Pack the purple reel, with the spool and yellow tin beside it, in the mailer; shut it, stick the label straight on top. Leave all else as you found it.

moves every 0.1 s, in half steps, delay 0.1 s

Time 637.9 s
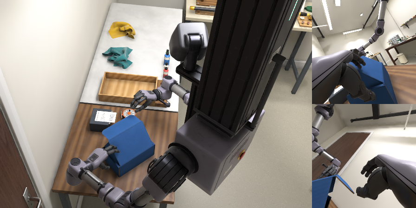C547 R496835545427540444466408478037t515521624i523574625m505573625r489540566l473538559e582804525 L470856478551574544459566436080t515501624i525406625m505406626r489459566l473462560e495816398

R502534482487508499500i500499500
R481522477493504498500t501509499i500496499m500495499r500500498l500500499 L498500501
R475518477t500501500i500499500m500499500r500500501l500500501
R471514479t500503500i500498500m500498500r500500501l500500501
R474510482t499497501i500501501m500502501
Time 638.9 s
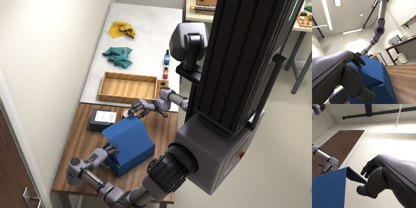C547 R492844538425535444465407489033t515523625i523571625m505570626r489540566l473538560e578805521 L470856478551574544459566436080t515501624i525406625m505406626r489459566l473462560e495816398

Rt500507500i500495500m500494500 L492490479t500496500i500505500m500504500
L485480459498498501500m500504500
Rt500506500i500495500m500494500 L470470436492492501500t500496500i500505500m500505500
Rt500505500i500495500m500494500 L459460423483482500500t500496500i500505500m500505500
R500500500t500505500i500495500m500494500 L455440423472472500500t500496500i500505500m500505500
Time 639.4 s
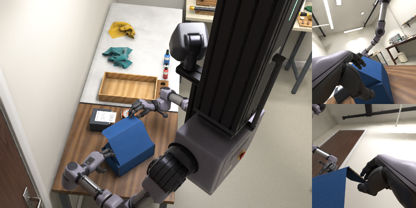C547 R492844538425535444464407489018t515531625i522565625m505563626r489540566l473538560e578805521 L465851469549576543461563432070t515496624i524412625m505411626r489459566l473462560e494816390

Rt500506500i499495500m500494500 L458420437465466498500t500496500i500505500m500505500
Rt500506500i499495500m500494500 L457414482463460497500t500496500i500505500m500505500
R501498502t500506500i499494500m500494500 L453414528464456494500t500496500i500505500m500505500
Rt500506500i499494500m500499500 L443420564467454491500t500496500i500505500m500505500
Rt500502499i499494500m500500499 L431422574469452490500t500496500i500505500m500506500
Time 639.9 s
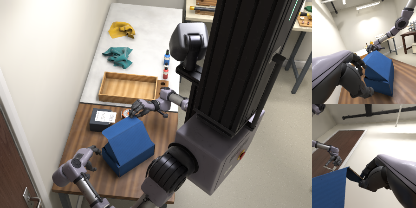C547 R492844538425535444465407489003t515538625i521556626m505555627r489540566l473538560e578805521 L453832462538587532490538408056t515490625i523420625m505419626r489459566l473462560e491813372

Rt501508497i500497498m500494497 L431424562470456488500t500496500i500505500m500506500
R502498499501500502500t502519493i499492496m500489495r500500497l500500498 L438428540474460486500t500496500i500505500m500506500
R505492496506500504500t504529488i499487494m500486494 L451440516478466487500t500496500i500505500m500506500
R510486492509500507500t504531486i499486494m500486493r500500497l500500497 L465454502483474489500t500495500i500505500m500506500
R512480487512500508500t504530486r500500497 L482476496t500495500i500505500m500506500
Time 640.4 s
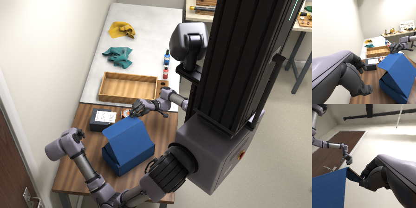C547 R493843538424535445467407487000t515540625i521554625m505554626r489540564l473538558e579806520 L437814473538589524527515405041t515484625i523428625m505429626r489459566l473462560e483810393

R513476484515500512500r500500497l500500498 L493490498497496499500t500495500i500505500m500506500
R516472481517500513500r500500497l500500498 Lt500495500i500505500m500506500
R518470479518498515500 L500500500t500495500i500505500m500506500
R519470476521498516500r500501497l500500498 Lt500495500i500505500m500506500
R521470475521500516500 Lt500495500i500505500m500506500
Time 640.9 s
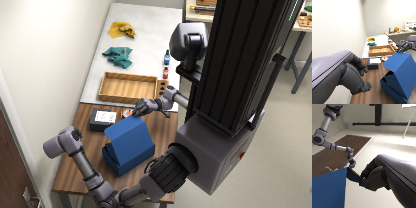C547 R496836533420533450478406474000t515540625i521554625m505553626r489540560l473538555e589811515 L436812473539589524531512406025t515477625i522436625m505438626r489459566l473462560e481809394

R523472475521500516500r500501498l500501498 Lt500494500i499505500m500506500
R524474472519500516500 Lt500494500i499505500m500506500
R524474472519498516500r500501498l500501498 Lt500494500i499506500m500506499
R524478472521498516500 Lt500494500i499506500m500505499
R526480471521500516500 Lt500494500i499506500
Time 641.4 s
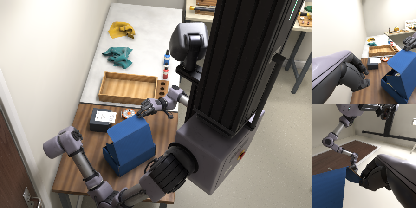C547 R502829527415529455492410457000t515540625i521554625m505553625r488542556l473539552e599814511 L436812472539589524530512405007t515468625i521444626m505448625r489459566l473462560e481809394

R525482469518500515500m500486492r500501500l500501499 Lt500494500
R524484472518500515500 Lt500494499
R519486476517498513500 Lt500494499
R512494485 Lt500498499i500501499
R504498494 Lt501493498i500505498m500503499r500500499l500500499
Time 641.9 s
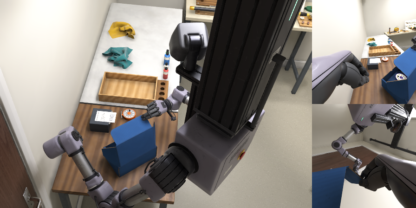C547 R508824520412524460503418443000t515541625i521554625m505553625r488543556l472540551e608815507 L436812472539589524530512405000t515460624i521448626m505450625r489459566l473462560e481809394

R500500500500500500500 Lt502484494i499510496m500508496r500500497l500500497
Lt502482493i499511496m500509496
Lt501491497i500506498m500503498r500500497l500500497
Rt503522491i499490496m500489495 Lt500499499i500502499m500499500r500500497l500500498
Rt501508498i500497499m500496499 Ll500500498
Rt500499500i500501500m500501500 Li500502499r500499497l500499498
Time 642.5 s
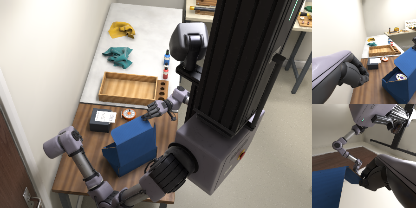C547 R508824520412524460504418443000t515540625i521554625m505553625r488543556l472540551e609815507 L436812472539589524530512405000t515459624i521449626m505452624r489459562l473462556e481809394

hold
Ri500501500m500501500 Lr500499500
Rt500500499i500501500m500501500 Lr500500501
Rt500498499i500503500m500504500 Ll500500501
Rt500494499i501506500m500508500r500499503l500499502
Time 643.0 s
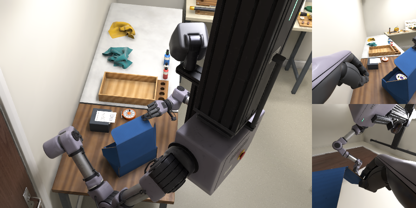C547 R508824520412524460503418443003t515537625i521556625m505555625r488543556l472540551e609815507 L436812473539589524530512405000t515459623i521449625m505451624r488458560l473461554e481809394

Rt500490499i501509500m500510500r500498506l500499504
Rt500488500i501511500m500510500r500497507l500499505
Rt500491500i501510500m500509500r500498506l500499505 Lt501497500i500503499
Ri501506500r500499504l500499504
Ri500502500l500499503
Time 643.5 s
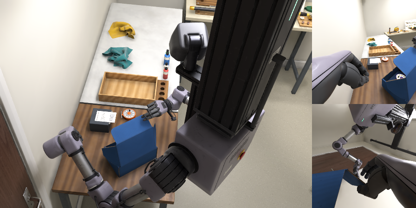C547 R508824520412524460503418443030t515524624i523570625m505569625r489540564l473538557e609815507 L436812472539589524530512405000t515460624i521449625m505451624r488459560l473461555e481809394

hold
Rr500500501
hold
R504500500
R518496508
R533490515
R546486521
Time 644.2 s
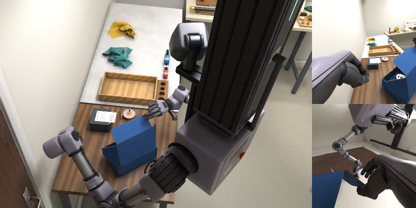C547 R510824521412524460503418443033t515523624i523571625m505571625r489540566l473537559e610815508 L436812472539589524530512405000t515459624i521449625m505451624r488459560l473461555e481809394

R549486522
R548488521
R544488520
R526492512
hold
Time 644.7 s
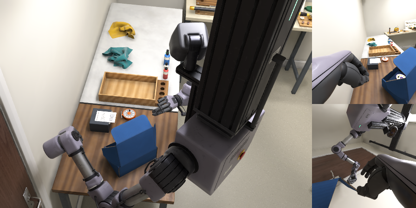C547 R522820526412525460503418443033t515523624i523571625m505571625r489540566l473537559e622810513 L436812472539589524530512405000t515459624i521449625m505451624r488459560l473461555e481809394

hold
Li500502499
hold
B501497502
Li500503499 B502492505
R501500502 B503486509
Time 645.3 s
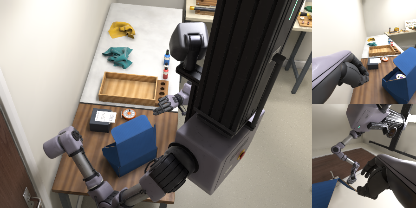C547 R522820527412524459504418443033t515523624i523571625m505571625r489540566l473537559e623809514 L436812473539589524531512406000t515459624i521448625m505451624r488459560l473461555e481809394

B504481513
B506475517
B507470520
B509464523
B510459527
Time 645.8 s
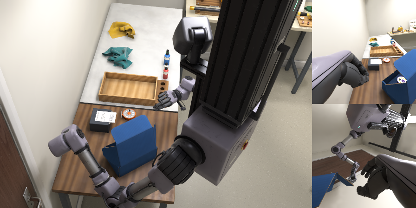C547 R522820535414524454507418443033t515523624i523571625m505571625r489540566l473537559e623809527 L439812476537589526536512407000t515459624i521448625m505451624r488459560l473461555e487809400

B511455530
B512450533
B513446536
B515442539
B516440541
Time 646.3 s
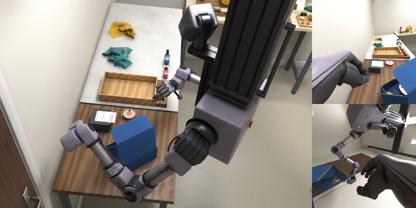C547 R521820552420524445513418444033t515523624i523571625m505571625r489540566l473537559e622809554 L445812484534589530547512412000t515459624i521448625m505451624r488459560l473461555e501809413

B517436543
B517433545
B518431546
B519428548
B519427549
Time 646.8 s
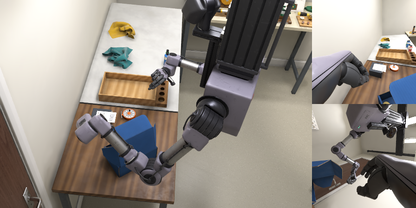C547 R515820575430524433522418447033t515523624i523571625m505571625r489540566l473537559e615809592 L451812495529589535560512421000t515459624i521448625m505451624r488459560l473461555e518809434

B519426550
B520425550
R500500500 B521424551
B521424551
B520425550
